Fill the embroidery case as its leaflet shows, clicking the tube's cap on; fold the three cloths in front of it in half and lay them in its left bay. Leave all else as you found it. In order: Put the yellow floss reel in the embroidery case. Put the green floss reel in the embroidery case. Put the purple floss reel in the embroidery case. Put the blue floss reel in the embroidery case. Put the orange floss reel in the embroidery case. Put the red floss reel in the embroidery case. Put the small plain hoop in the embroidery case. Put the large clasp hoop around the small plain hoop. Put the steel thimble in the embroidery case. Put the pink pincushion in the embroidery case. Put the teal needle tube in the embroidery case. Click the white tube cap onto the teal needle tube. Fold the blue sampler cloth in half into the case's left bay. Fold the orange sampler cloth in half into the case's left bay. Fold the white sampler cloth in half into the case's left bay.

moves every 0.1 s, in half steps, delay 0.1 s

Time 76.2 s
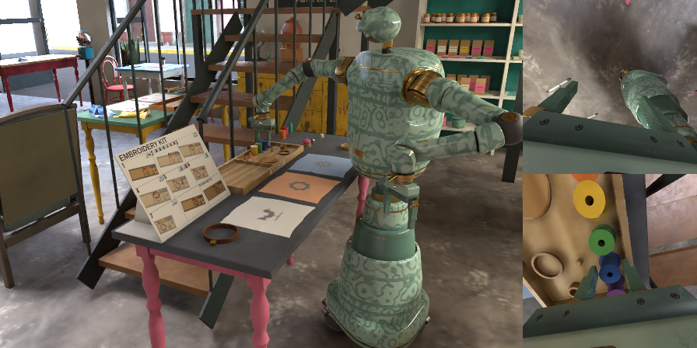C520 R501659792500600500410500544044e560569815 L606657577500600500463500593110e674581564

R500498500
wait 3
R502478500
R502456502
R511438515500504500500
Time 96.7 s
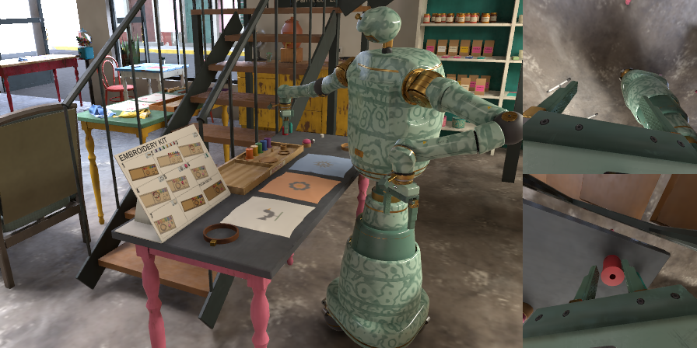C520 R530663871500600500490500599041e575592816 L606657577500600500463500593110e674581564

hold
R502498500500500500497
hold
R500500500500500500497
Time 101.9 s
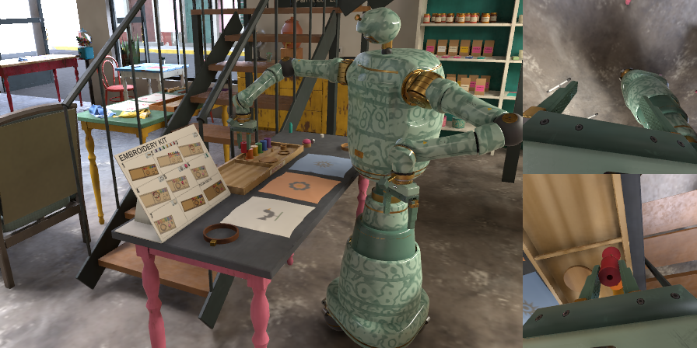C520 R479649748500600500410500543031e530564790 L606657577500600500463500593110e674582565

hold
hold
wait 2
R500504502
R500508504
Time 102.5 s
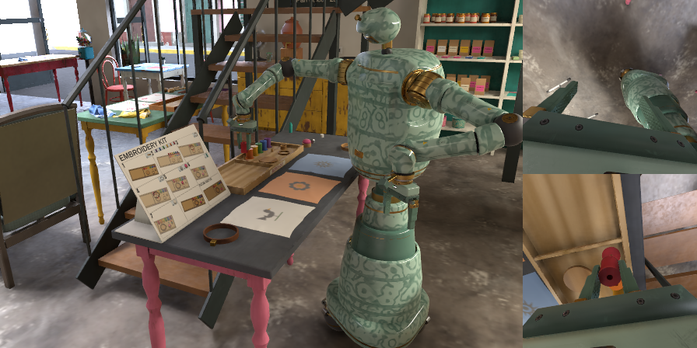C520 R479649748500600500410500543031e530564790 L605658577500600500463500593110e674582565

R500510506
R500510504
R502510504
R502510502
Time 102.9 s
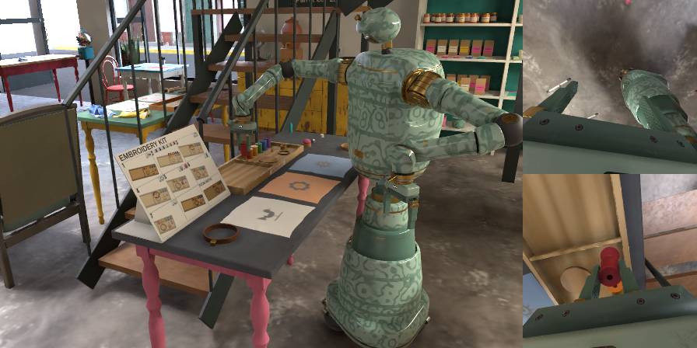C520 R479652748500600500410500543031e530565790 L605657577500600500463500593110e674582565

R500510500
R500508500
R500508500
R500510500
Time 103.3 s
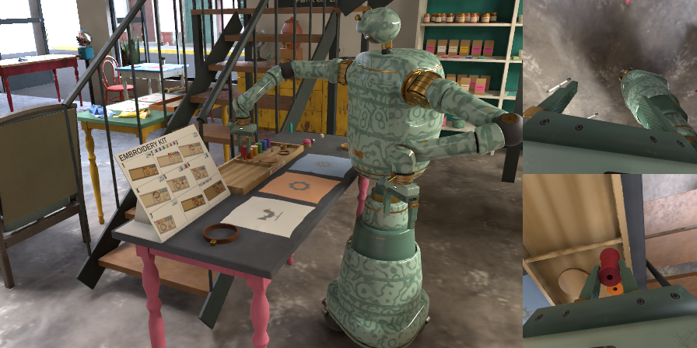C520 R479654749500600500410500543031e530566789 L605658577500600500463500593110e674582565

R500510500
R502510500
R502510500
R502510500
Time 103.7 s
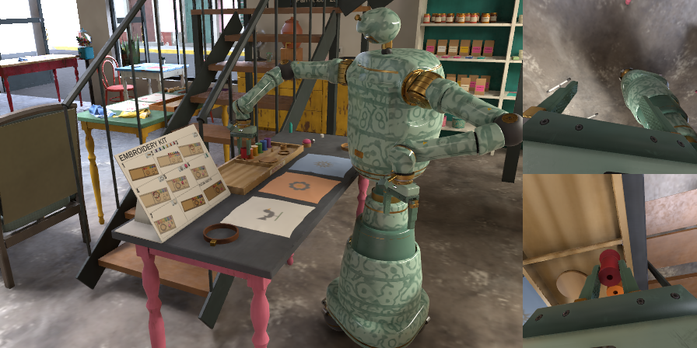C520 R479656749500600500410500543031e530567789 L605657577500600500463500593110e674582565

R500510502
R500510502
R500510500
R500508500
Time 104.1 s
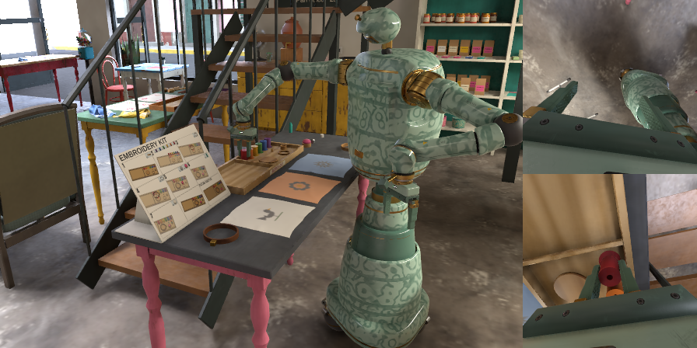C520 R479659749500600500410500543031e529568788 L605657577500600500463500593110e674582565

R500504500
hold
hold
R502500500500500500511
hold
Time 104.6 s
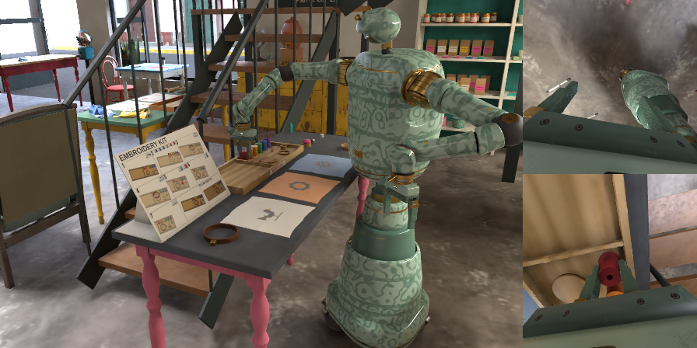C520 R479660749500600500410500543031e529569788 L605657577500600500463500593110e674582565

hold
hold
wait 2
R500484500
R500468500
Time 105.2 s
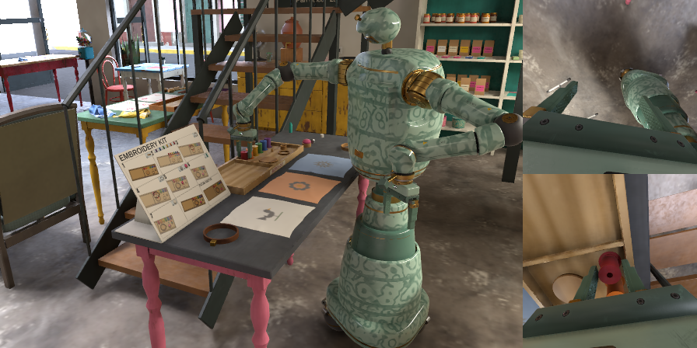C520 R479660749500600500410500543042e529569788 L606657577500600500463500593110e674582565

R502452500
R506444502500500500504
R519448508500506500500
R535458515500514500510
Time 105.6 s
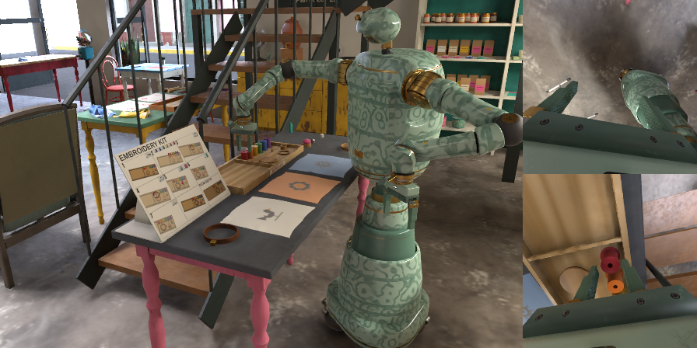C520 R480651749500600500410500543042e531566791 L605658577500600500463500593110e674582565

R548474522500518500500e539482543
R554488524498520500500
R547496520498518500500
R535500515500512498503
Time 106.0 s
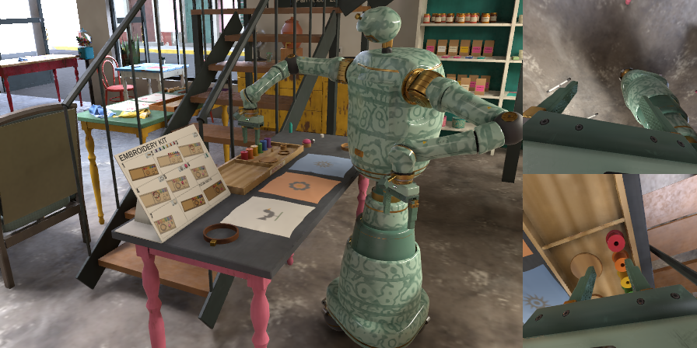C520 R488645753499600500415500553052e538562799 L606657577500600500463499593110e674581564

R519498510500508498500
R512498505
hold
hold
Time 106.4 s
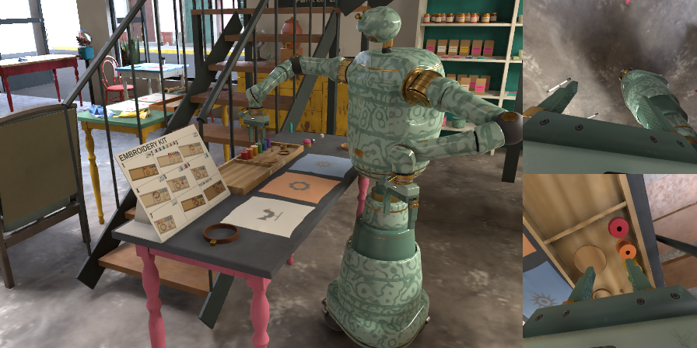C520 R494644755500600499419500559055e542563803 L605658577500600500463500593110e674581564

hold
R500500502
B501501499
R502500506 B503503499
R504500506 B504504498
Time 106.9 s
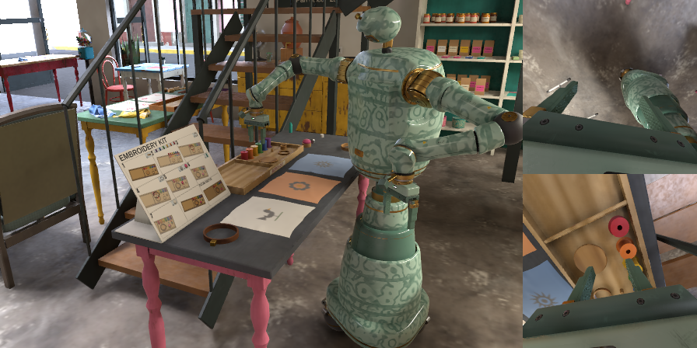C520 R494645755500600499419500559055e542563803 L605657577500600500463500593110e674581564

R505498508502498500500 B506505497
R505498510 B507507496
R505500512 B508508496
R507500513500498500500 B509509496
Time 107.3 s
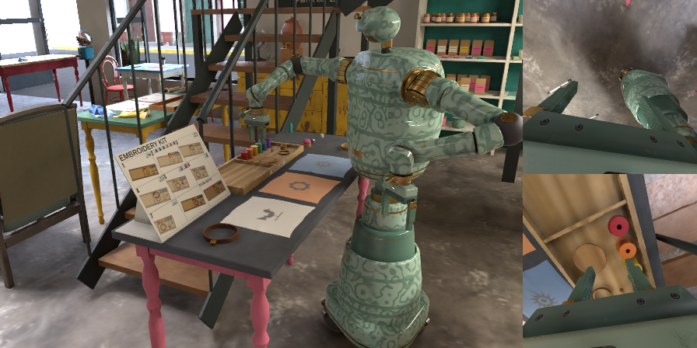C520 R494644756500600500419500559055e543563802 L603657574500600500464500593110e671581561

R509498517 B510509495
R507498519500498500500 B510510494
R507500519500498500500 B511511494
R509500519500498500500 B512512494
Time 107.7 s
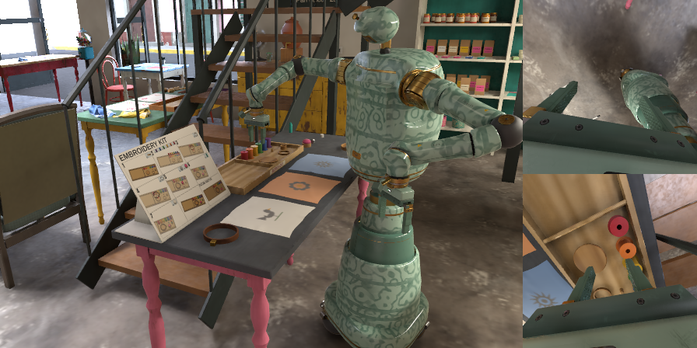C520 R494644756500600500419500559055e545564800 L599657569500600500465500594110e667581555

R509500519500496500500 B512512494
R509500519 B512511494
R508500521500498500500 B512511494
R509498519500498500500 B512511494
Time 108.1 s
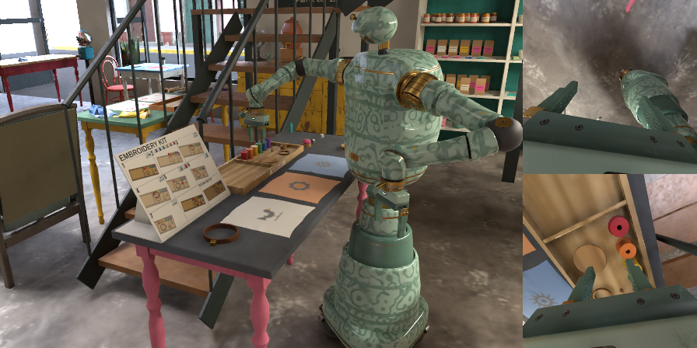C520 R494645755500600500419500559055e548565798 L594658563500600500467499594110e662581548

R509498517 B511511494
R509498515500498500500 B510510494
R507500517 B510510495
R507500517500498500500 B509509496
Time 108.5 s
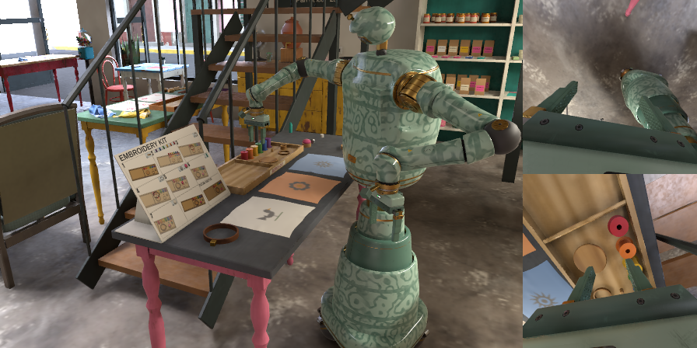C520 R494644756500600500419500559055e550566795 L589658558500600500468499595110e657581542

R505500512 B508507496
R505500510500498500500 B506506496
R505500508 B505505497
R504500506 B504504498
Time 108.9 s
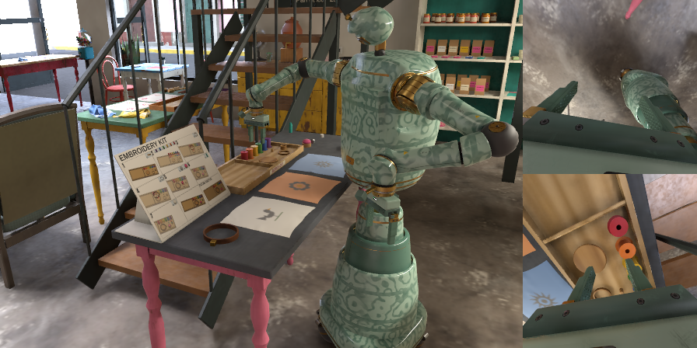C520 R493645756500600500419500559055e552566793 L585658554500600500470499595110e653581537

R502498502 B503503499
hold
hold
R502500502
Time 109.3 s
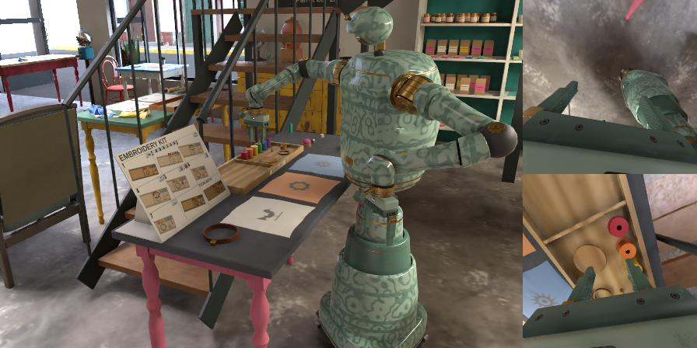C520 R493645755500600500419500559055e552566792 L584658553500600500470499595110e651581535

hold
hold
hold
R517500511500508500503
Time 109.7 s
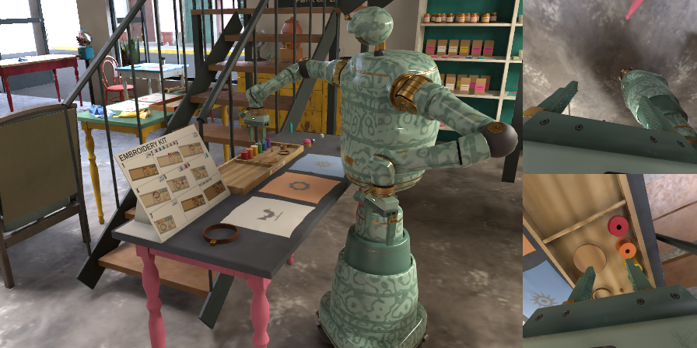C520 R493645756500600500419500559055e552566792 L584657553500600500470500595110e652581535

R534500523500516500507
R553500534500524500500
R567500543500528500505
R573500546500532500500
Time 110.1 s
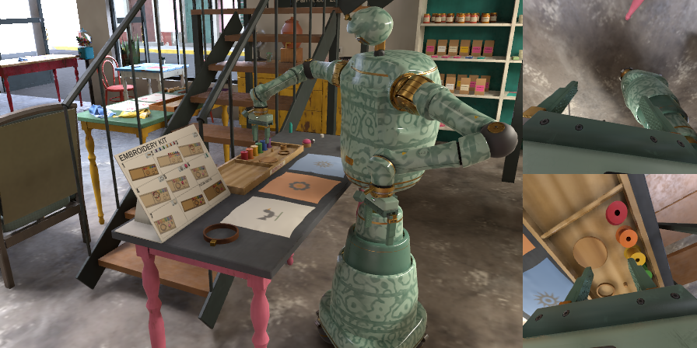C520 R500645760500600500426500567062e560568795 L584657553500600500470500595110e652581535

R572500548500534500505e591520515
R570500548500534498500e591520511
R571500546500532498504e590516505
R573500546502532498500e588512499
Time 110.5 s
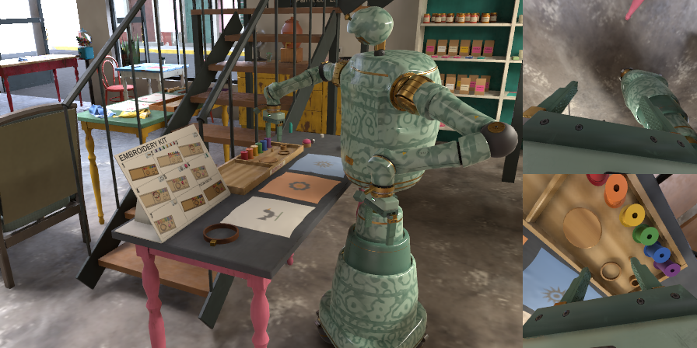C520 R514645770500600499444500583072e579572799 L584657553500600500470500595110e652581535

R573500544502532500505
R575502544500532500500
R575502540500534500505e586502483
R575500538500534498500e586502479
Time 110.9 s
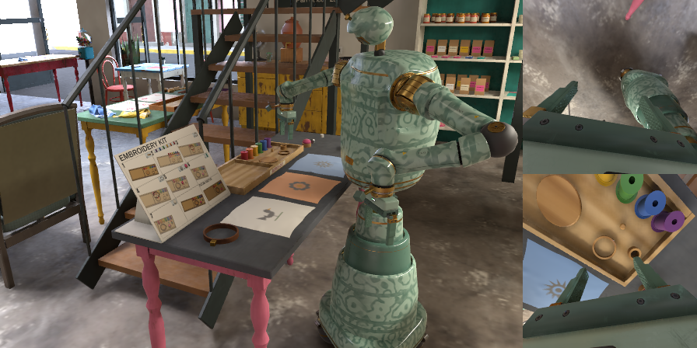C520 R530645779499600500465500594081e599573798 L584657553500600500470499595110e651581535

R575500536500532498504e584500475
R580500532500532498500
R584502531502532500503e575464470
R586502529502532500500e565436471
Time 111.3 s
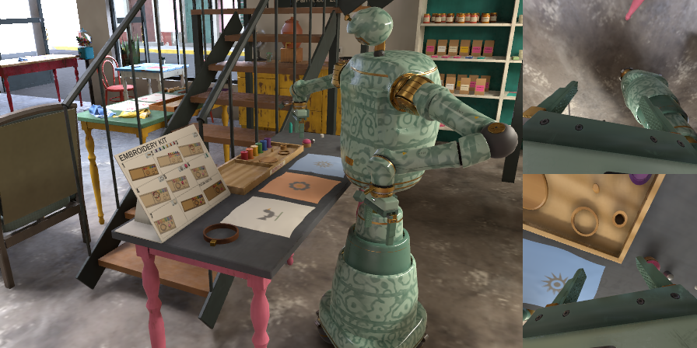C520 R546645787500600500488500599090e617573793 L584657553500600500470500595110e652581535

R590500527500532500504e557420468
R590500523500532500500e543406467
R591500521500534500503e506368474
R593500517500532500500e468346479
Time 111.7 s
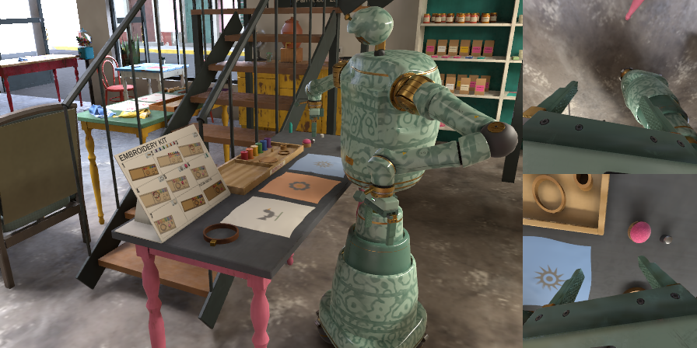C520 R564646793500600500512500599097e629557786 L584657553500600500470500595110e651581535

R593498517500532500503e445360482
R593498515500532500500e445394482
R593500515500534500504e455428484
R595500516500534500500e467452487
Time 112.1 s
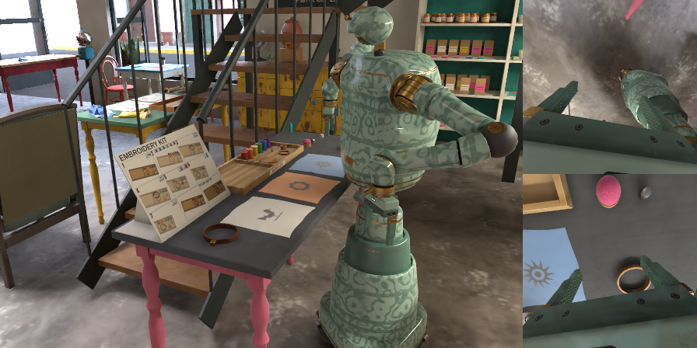C520 R584646796500600500536500593103e621530782 L584658553500600500470500595110e651581535

R593500515500532500503e481470490
R585504513500532500500e492486495
R573510510500528500500e502502500
R550522508500518500500
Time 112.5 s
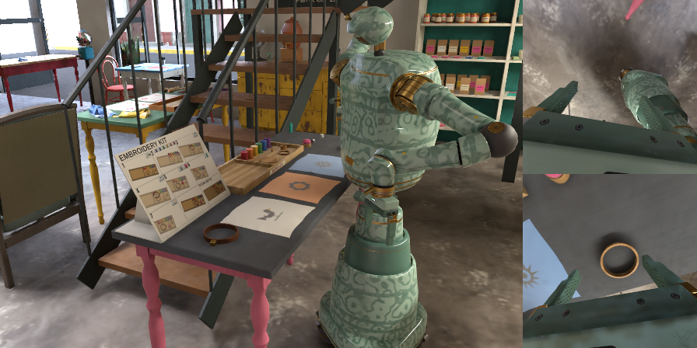C520 R603647799500600500557500582110e617523780 L584657553500600500470499595110e651581535

R528532504
R510528501
R502516500
hold
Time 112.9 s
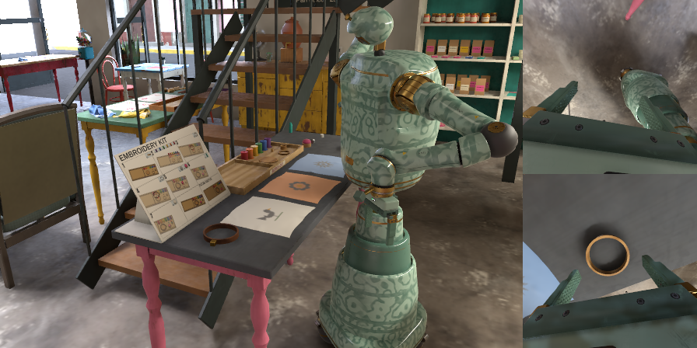C520 R611652801500600500563501577110e618527782 L584657553500600500470500595110e651581535

hold
hold
R500502500
R500508498
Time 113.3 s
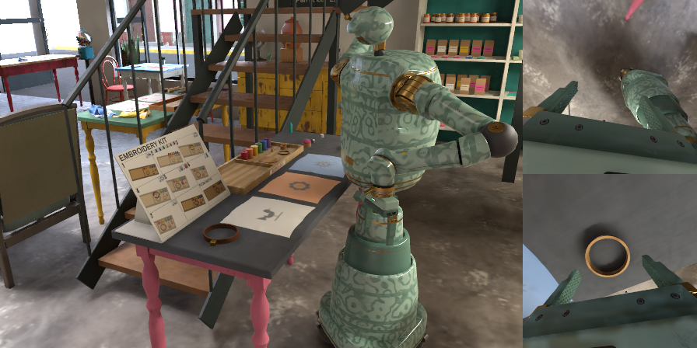C520 R611653801500600500563500577110e618527782 L584657553500600500470500595110e651581535

R500510498
R498512498
R498512498
R498512498
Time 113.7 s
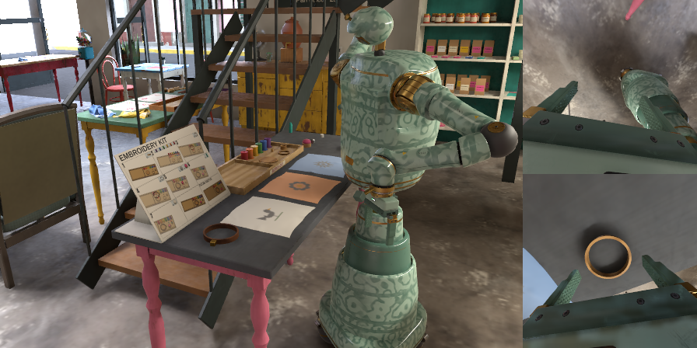C520 R610655800500600500563500577110e616529784 L584657553500600500470500595110e651581535

R500510498
R500510498
R500510498
R498512498
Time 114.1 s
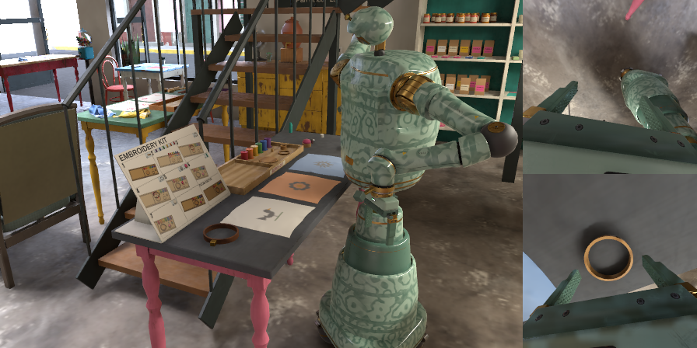C520 R610657800500600500563500577110e615531786 L584657553500600500470499595110e651581535

R500512498
R500512498
R500510498
R500510500
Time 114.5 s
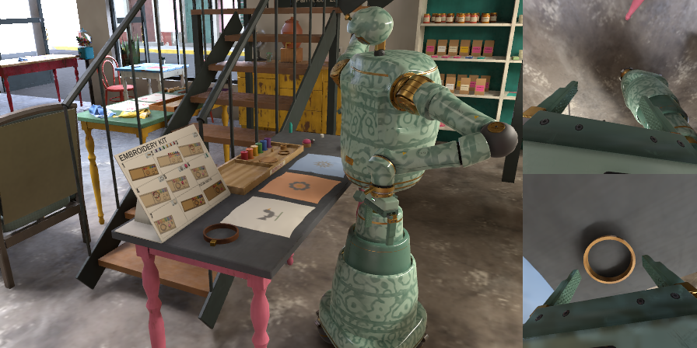C520 R610660799500600500563500577110e613533788 L584657553500600500470500595110e651581535

R500512500
R500512500
R500512500
R498510498e510510501
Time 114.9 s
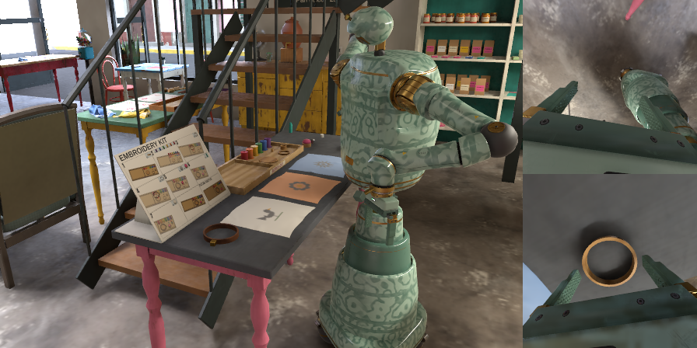C520 R610662799500600500563500577110e611535789 L584657553500600500470500595110e651581535

R496510496498500500500e529512492
R498510498e541514487
R502512500500500500500e545518486
R506512502502500500500e543520485
